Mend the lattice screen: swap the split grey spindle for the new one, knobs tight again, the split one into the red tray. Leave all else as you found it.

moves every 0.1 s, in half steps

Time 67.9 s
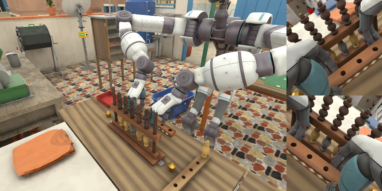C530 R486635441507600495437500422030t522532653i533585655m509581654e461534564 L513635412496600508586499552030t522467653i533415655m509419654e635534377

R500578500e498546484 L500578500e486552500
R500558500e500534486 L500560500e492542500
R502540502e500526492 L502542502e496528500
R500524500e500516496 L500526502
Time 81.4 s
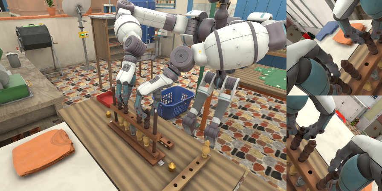C530 R472601419490599495461491408014t521539653i534574655m509573655e464516555 L498601392494599491596508526015t522462653i533427655m509427655e634514381

Rt500508498m500499499 Lt500499500i501500500m500501499
Rt501508498 Lt500492499i500500499m500505499
R500498500t501509497i499495498m500496498 L500498500t501489498i499501499m500506499
R500488500e502490502 L500488500t500492498
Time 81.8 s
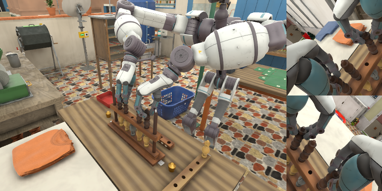C530 R472601419490599495461491408012t521541653i534574655m509573654e464516555 L498601392494599491596508526012t522460653i533426654m509428655e634514381

R500476500t501509498i499493498m500495498e504482504 L502476500t500493498i499504499m499505498
R508464506e504480510 L508462506500500502500t500492497i499505498m499506497
R518462516e504480516 L518462516
R531482529e499490526 L529482529t500491498
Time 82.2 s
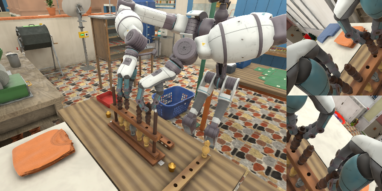C530 R474593421490599494461491408012t521541653i534573655m509573654e465512557 L500594394493599491596509526012t522460653i533427654m509428654e637511381

R545516541e495506528 L543516541i500504499
R555548549t502510497e491522528 L555548549t501490498
R559566553e489532526 L561566553t501489497
R555584547t502511497m499495498e490540512 L555582547i499505499m500506498
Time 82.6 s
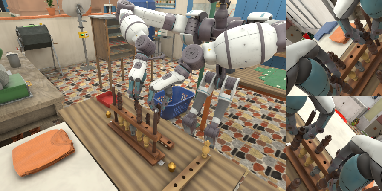C530 R486604432490599494461491408011t521541653i534573655m509573654e464516562 L512604404493599490596510526011t522459653i534427654m509428654e644514379

R543592537t501512497i499493498m499494498e488552504 L541592537t500488496i499506498m500507497
R525594523t501513496 L525596523502500498500
R510584510e494544488 L510584510
R504564504500498498500t501510497m500496498e496530490 L502566504
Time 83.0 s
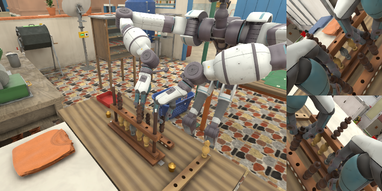C530 R491623436490599495461491408010t521542653i534573655m509572654e462527561 L517623408494599491596509526011t522459653i534428654m509428655e645527377

R502536500t501508498i498494498m500497498e498520494 L500538502e492522498
R500514500e498510498 L502514502e492506502
R500502500e500502498
Ri499494498e500502500 L502502500
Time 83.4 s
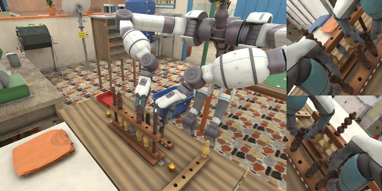C530 R491626436490599494462491408011t521542653i534573655m509572654e462530561 L517626409493599491596509526011t522459653i534428654m509428655e644530376

R500500500
hold
hold
R500502502500502502500 L500500500494500500500
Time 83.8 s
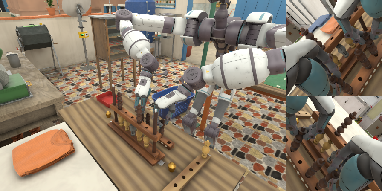C530 R491626436490599494462491408011t521542653i534573655m509572654e462530561 L517627408493599491596509526011t522459653i534428654m509428655e644530376

R498506502 L500502500490500500500
R498510500 L498504500
R498512500 L498504498
R500516500 L500508498
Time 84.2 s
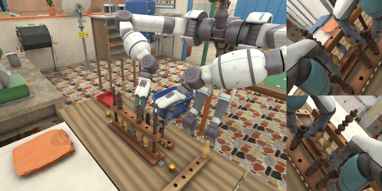C530 R490629436490599494461491408011t521542653i534573655m509572654e461531560 L517627408493599487596510526011t522459653i534428654m509428655e643530376

R502518500 L502512500
R502512500 L500516500
L500518500
hold
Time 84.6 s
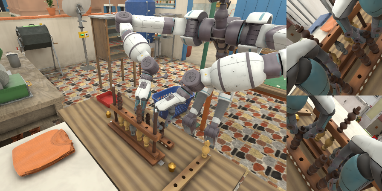C530 R491631436490599494461491408011t521542653i534573655m509572654e461533560 L517631408494599487596510526011t522459652i534428654m509428655e642533376

L500504500
hold
hold
Rt501507498i499495498m500498499 L500500500t501491498i499504499m499506497
R498498500t500502500i500498500m500499500 L500498500t500497499i500501499m500502499
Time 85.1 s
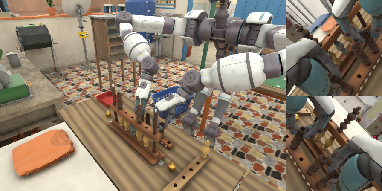C530 R491631436490599494461491408011t521542653i534573655m509572654e461533560 L517631408493599487596510526011t522459653i534427654m509428655e642533376

Rt500499500i500501500m500501500 Lt500501500i500499500m500499500
hold
Rt500499500i500501500m500501500 Lt500501500i500499500m500499500
Rt500499500i500501500m500501500 Lt500501500i500499500m500499500
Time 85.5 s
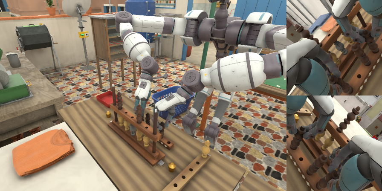C530 R490630436490599494461491408014t520540653i534575655m509573654e461533560 L517631408493599487596510526014t522461653i534426654m509427655e642533376

Rt500497500i500503500m500504500 Lt500503500i500497500m500497500
R500498500t501493500i499508500m500508500 L500498500t500507500i500492500m500491500
R500488500t501491500i499510499m500510500e502488498 L500488500t500509500i500490500m500489499
R500474500t501494500e502476502 L500474500t500506501m500492500
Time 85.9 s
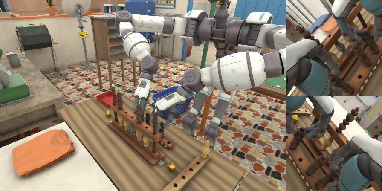C530 R490629436489599494461490408031t521532653i533584654m509583654e461532560 L517629408493599487596510526031t521469653i534417654m509417654e642532376

R502448500i500503500 L500448500t500502500m500496500e506460504
R502426502 L500426502e508444506
R498402498e502472512 L496400500t500499500e512430510
R494400500e509446522 L496398500e512434512
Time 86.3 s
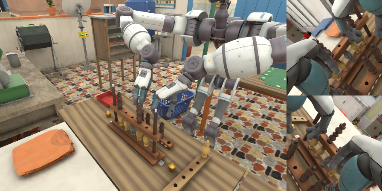C530 R490612436489599494461491408034t521531653i534585655m509585654e462525563 L517612408493599487596510526034t521469653i534415654m509415655e645522377

R474392493e513428522 L474390493e500430516
R456404487e513442522 L458404489502500498500e478440517
R432418478e510460518 L432416480504500500500e460450519
R417436476e508472512 L417436476
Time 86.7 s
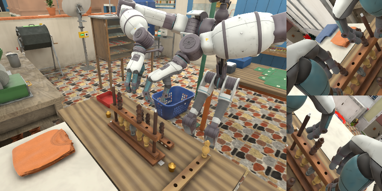C530 R480592433490599494461491408034t521531653i534585655m509585654e465512568 L506592405494599489596509526034t521469653i534415654m509415655e641509381

R413452474e506482502 L413452476502500500500
R421466476 L420464478502500500500
R442490483 L440490483
R464516489 L462516487502500502500
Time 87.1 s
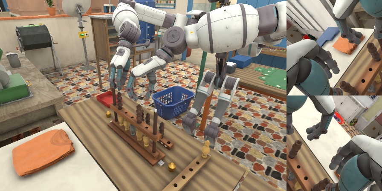C530 R465587429490599495462491408034t521531653i534585655m509585654e465510568 L491587402494599490596508526034t521469653i534415654m509415655e629506384

R482528494 L482528494
R492526496 L496526496
R500516500 L502516500
hold
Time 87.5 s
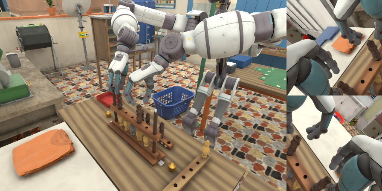C530 R463592428490599494461491408034t521531653i534585655m509585654e465513567 L489592401494599491596509526034t521469653i534415654m509415655e627510384

hold
L500500500
R500502500t500503500i500498500m500499500 Lt500498500m500502500
R500510498i500499500m501500500 L500510498t500499500m500501500e496498502
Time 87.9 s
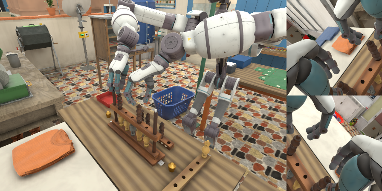C530 R463592429490599494461491408032t522532653i534584655m509584654e465513567 L489592401493599491596509526032t521468653i534415654m509416655e626510384

R502518500t500507499i500497499m500498499e500500494 L500520500t500496499i499501500m500502499
R502530502t500501500i500498500m500498500 L500532500t500499500i499500500m500501500
R502536500500500500500t500503500i500498500m500499500 L500540500t500497500i500503500m500503500
R502538502t500499501i500500501m500501501 L502538500t500497500i500503500m500504500
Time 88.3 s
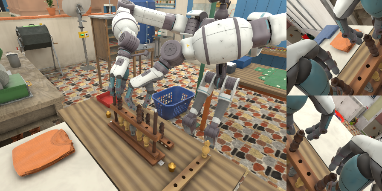C530 R464599429490599495461491408026t522536653i534582655m509583654e464515566 L490599401493599491596509526028t522465653i534416654m509418654e625513383

R500524500t500503500i500497500m500497500 L500524500t500496500i500503500m500505500
R500510500t500504500i500495500m500496500 Lt500497500i500504500m500504500
Rt500505500i500494500m500495500 Lt500497500m500504500
Rt500504500i500495500m500496500 L500498500t500497500i500504500m500505500
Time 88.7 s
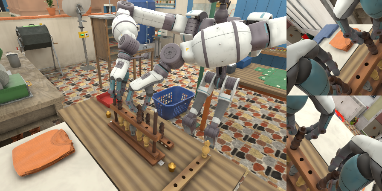C530 R463601429490599494461491408017t522540653i534577655m509579654e464517566 L490601401493599491596509526019t522462653i534421654m509424654e625515383

Rt500504500i500494500m500496500 Lt500497500i500504500
Rt499500500i500496500m500496500 Lt499500500m500501500
Ri500499499m500496500 Lt499502500i500504500m500499500
Rt500504499i500497499m500500499 Li500504500
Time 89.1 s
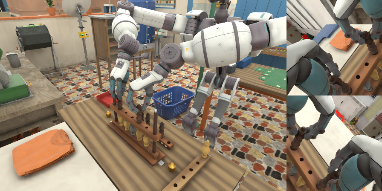C530 R463601429490599494461491408014t521539654i534574655m509575654e464517566 L489601401493599491596509526016t521462653i534425654m509425655e625515383

Rt501510498i499495499m500499499 Li500504500
Rt502515496i499493498m500496498 Li500504500
Rt502515496i498492498m500494498 Li500504500
R500498500i498491497m499493498 L500498500t501495499i499500499m500502499
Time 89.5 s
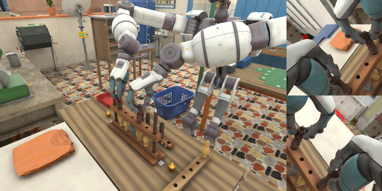C530 R464601429490599495461491408011t521543653i534573655m509575654e464517566 L489601401493599491596509526016t521463653i534429655m509425655e625515383

R500488500t502514496 L500488500t501491498i499501499m500504499
R502476502 L502476502t501493498m500503499
R508464506m500495498e506478508 L508464508t500494499i500503500m500503499e510474504
R516462514 L518462516t500493499i499504499e516470504
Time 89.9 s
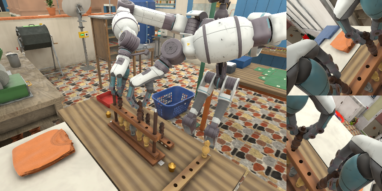C530 R465595429490599494461491408011t521543653i534573655m508574654e464515567 L490596402493599491596509526012t521460653i534428655m509426654e626512383

R531482529 L531484529t500493498m500504498e522486499
R545514541 L545516539t501491498i499505498m499506498e526504493
R555548549 L555550549e526518489
R559564553 L559564553e524530487
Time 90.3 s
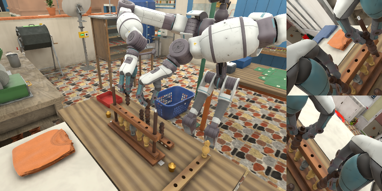C530 R475600438490599494461491408011t521543653i534573655m508574654e464515573 L501600411493599491596509526011t521459653i533429654m508426654e632512382

R555582547 L553584547t501490498e516546484
R543592537 L541592537t501488497i499505499m500506498e506560484
R525594523 L525594523t501490497
R512588510 L512588510t500492498i499505499m500505498e492554492
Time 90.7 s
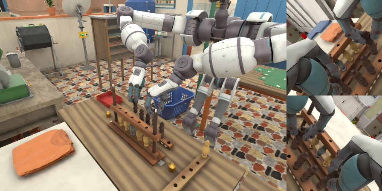C530 R483619445489599494461491408011t521543653i534573655m508574654e462525575 L509620418493599491596509526011t521459653i533429655m509426655e634524379

R504562502 L504564502e488534498
R502536502 L500538500
R502518504 L502518502
Li500504498
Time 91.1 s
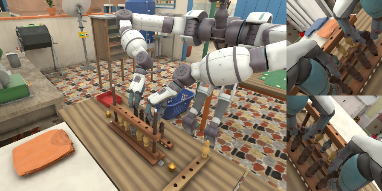C530 R483626446490599494461491408011t521543653i534573655m508574654e462531573 L509627418493599491596509526011t521459653i533429655m509426655e632530378

hold
hold
hold
hold
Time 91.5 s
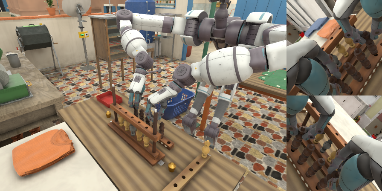C530 R483626445490599494461491408011t521543653i534573655m508574654e462531573 L509627418493599491596509526011t521459653i534430654m509426655e632529378

R498504498502500498500 L498502498500500496500
R496508498504500498500 L496504498502500494500
R496512498 L496508498
R498514500 L498512500
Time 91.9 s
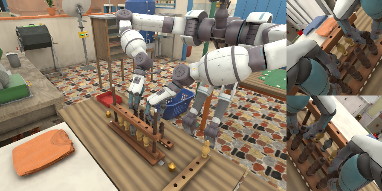C530 R482628445491599496461493408011t521543653i534573655m508574654e461531572 L508628418496600492596506526011t521459653i534430654m509426655e630529379

R500516500 L500516502
R500516500 L500516502
R500510500 L500512500
hold
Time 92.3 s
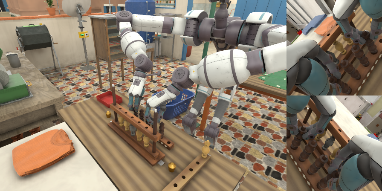C530 R482631445491599496461493408011t521543653i534573655m508574654e461533572 L508631418496600492596506526011t521459653i534430654m509426655e630531379

hold
Rt501511497i499494498m500496498 L500500500t501494498i499502499m500504498
R500500500t500504499i500498499m500499499 Lt500498500i500501500m500501500
Rt500499500i500501500m500501500 Lt500501500i500499500m500499500
hold
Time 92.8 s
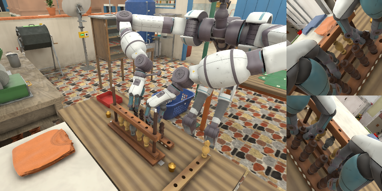C530 R482631445491599496461493408012t521542653i534574655m509575654e461533572 L508631418496600492596506526012t521460653i534429654m509426655e630531379

Rt500499500i499501500m500501500 Lt500501500i500499500m500499500
Rt500499500m500501500 Lt500501500i500499500m500499500
Rt500497500i500503500m500503500 Lt500503500i500497500m500497500
R500498500t500498500i500502500m500502500 L500498500t500501500i500498500m500498500
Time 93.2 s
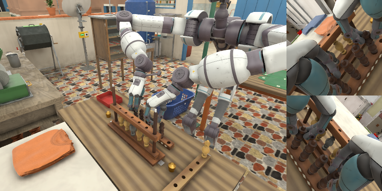C530 R482631445491599496461493408016t521540653i533575655m509577654e461533572 L508631418496600492596506526016t521462653i534427654m509424655e630531379

R500488500t501495500i500506500m500504500 L500488500t500504500i500495500m500496500
R500474500t501494500i500507500m500507500e502476502 L500474500t501506500i500491501m500493500
R500448500500500498500t500491500i500509500m500510500 L500452498500498500500t501509500i500488501m500491500e504462504
R498428498500502498500t500490500i500510500m500511500 L498432494t500510500i500488500m500490499e506448506
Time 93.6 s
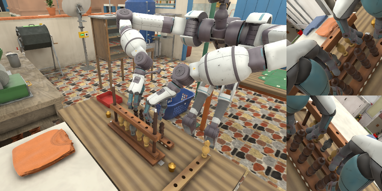C530 R482625445491600496461493408031t521533654i533583655m509585654e462528573 L508626418496600492596506527031t521468653i534418655m509416655e631528379

R488420486500506496500t500489500i500511500m500511500 L486414482504492500500t500511500i500489500m500489500e508444506
R479438474502510494500e502472494 L479424466508486498500i499492500m500492500e506454508
R459456445500518490500m500503500e503480464 L461442439512480500500t500504500e494468508
R448490429500524484500e501492440 L454478423516476498500e486498504
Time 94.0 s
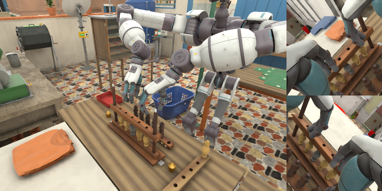C530 R478611440496600497454495412052t521522653i533594655m509595654e463522570 L504610411497600497593504536052t521479653i533406655m509406655e632518380

R442496421498526484500e502496434 L450494421516476500500i500499500e480512504
R448500429498524486500e501502442 L458506429514478502500e480514504
R463500451498518490500e501508460 L471512451508484502500
R477498473498512494500e501506478 L485506472504490502500
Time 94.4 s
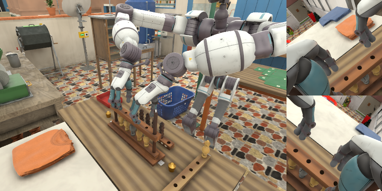C530 R468611426506600496440500420052t521522653i533594655m509595654e463522558 L495610397497600507587500549053t521479653i533406655m509405655e627520381

R490498490e500502490 L494502490
Re500500498 L498498498500498502500
L500502502
hold
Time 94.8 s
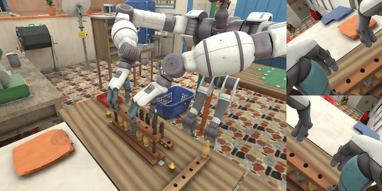C530 R466611424507600495437501422052t521522653i533594655m509595654e463522557 L494611395496600508585500552053t521479653i533406655m509405655e627521381

hold
L500500500
R500506502t500503500i500497500m500497500 L500506500t500496500i500503500m500503500
R500514502t500505500m500499500 L500516500t501492499i500504499m500504499
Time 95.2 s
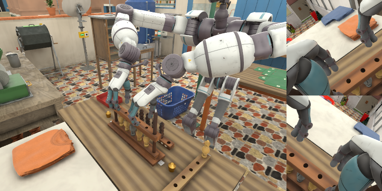C530 R466611424507600495437500422051t521522653i533594655m509595654e463522557 L493611395496600508585500552052t521478653i533406655m509406655e627521381

R500530500t501512498i500494499m500496499 L500532500t500499500i500502500m500501500
R500546500t500501500i500499500m500498500e496518494 L500546498t500496500i500503500m500503500
R500548502498500500500t500501500i500497500m500495500e496518492 L500548498t501486497i500507499m500507498
R500536502t499502500i500495500m500493500 L500538500t500498500i500502500m500503500
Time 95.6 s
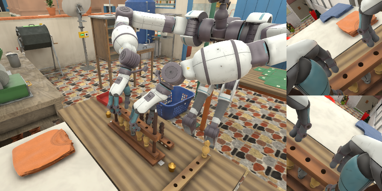C530 R466619424507600495437500422042t522528653i533590655m509591654e462526555 L494620395496600508585499552039t522470653i533411654m509411654e626527380

R500520502t500507500i500491500m500490500 L500520500t500503500i500503500m500503500
Rt500503500i500495500m500496500 Lt499504501i500498501m500503501
Rt500498500i500501499m500496500 Li500499500
Rt500508498i499494498m500497499 Lm500504500
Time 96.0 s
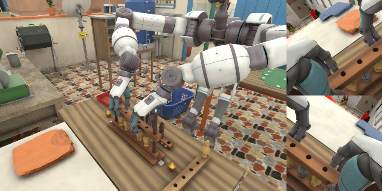C530 R466621424507600494437500422035t522529653i534586655m509583654e462527555 L494622395496600508585500552039t521473653i533412655m509415654e625529380

Rt502525493i498486496m500490496 Lm500505500
Rt504540486i498478494m499483493 Lt501492499i500503499m500502499
Rt505544483i498476493m499481492 Lt502475494i499512497m500509496
Lt504461487i498519495m499516493
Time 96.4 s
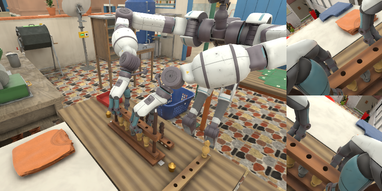C530 R466622424507600494437500422030t522532653i534585654m508581653e462527555 L494622395496600508585500552032t522469653i533414654m509419654e625529380

Rt504542483 Lt504459484i498520494m499519491
R502496498i497476493 L500496500t504459484i498521494m499520491
R500490498t504540484i497477493m499482492 L498488500e500488502
R500474500 L498474500e500476504
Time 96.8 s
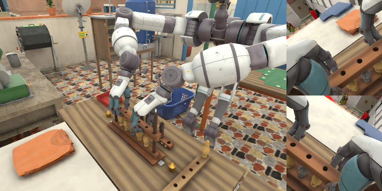C530 R466621424507600494437500422030t522532653i534585654m509581653e462527555 L494621395496600508585500552030t522468653i533415654m509419653e625528380

R500458500t503538486i497478494m499484493 L498456500
R500444500t503537487i497479494 L500442502
R500434500t503535487i498480494m500485494 L500432500
R500426500t503534488m500486494 L498426500
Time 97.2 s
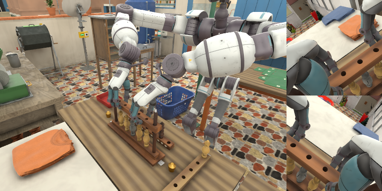C530 R466608424507600494437499422030t524532653i533585655m509581653e463522558 L494608395495600508585500552030t524468653i533416654m509420653e627522381

R500426500i498481495e506466508 L498424500e512456508
R500426498t500533489e508462508 L500424500e510454508
R500426500e508464508 L500424500e510460508
R498428500 L500428500t500460485i498519495m499518493e510468506
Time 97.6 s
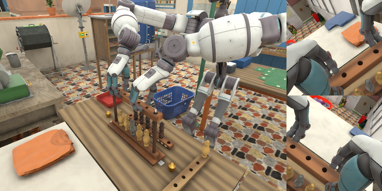C530 R466592424507600494437500422030t524532653i533584655m509581653e464514560 L493592395495600508585500552029t524468653i533416654m509420653e630513382

R500440500 L500440500500502500500e508472506
R500454500 L500452500
R498468500t499533489i499482495m499487495 L500468500t500462486i498519495
R498482500 L500484500t499463486i498518495m499517493
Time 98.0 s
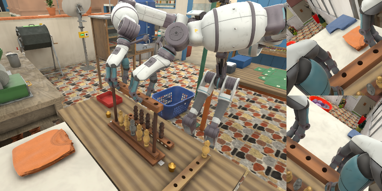C530 R466583424507600494437500422030t524532653i533585655m509581653e465510562 L494583395495600507585500552030t524468653i533416654m509420653e631508383

L500494498t499464487
R500500500500498502500 Lt498465488i499517495m499516494
Rt498532489 Lt498466488
L500500500
R500498500 L500498500
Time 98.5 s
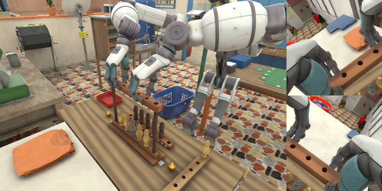C530 R466583424506600494437499422030t524532653i533585655m509581653e466510562 L493583395495600507585500552030t524468653i533416654m509420654e631508383

R502494502 L502494502t497467488i498516495m499515494
R504492502t497533489 L504492502
R504492502500500500500 L504492502500504500500
R504494502 L502494500t497466488
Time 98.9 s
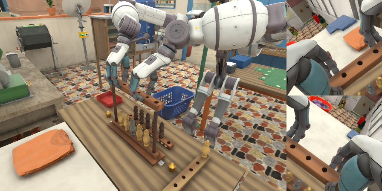C530 R467581424507600494437500423030t524532653i533585655m509581653e466509562 L494582395495600507586500552030t524468653i533416654m508420654e632508383

R502496502 L502496500500502500500
Lt497465487i499517495m500516493
hold
hold
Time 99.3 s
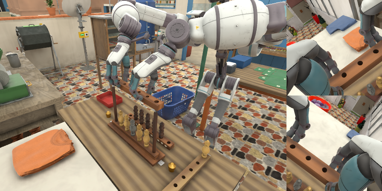C530 R467581425507600494436500423030t524532653i533585655m508581653e466509562 L494581395495600507586500552030t524468653i533416654m509420653e632508383

R500488500t496533489 L500488500
R502478502 L502478500
R508474508 L508474506
R516482514 L516482514t495465487m499515494e514484502
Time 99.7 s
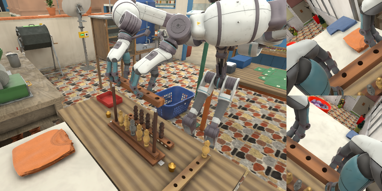C530 R468577426507600494436500423030t523532653i533585655m508581653e466508563 L495577396495600507585500552030t524468653i533416654m509420653e633506383

R527506525 L527506525e522492499
R537534535e497506524 L537534535e524504495
R547560545t495532489e495516528 L547560543e528518489
R553568549e493524528 L555568547e528522489
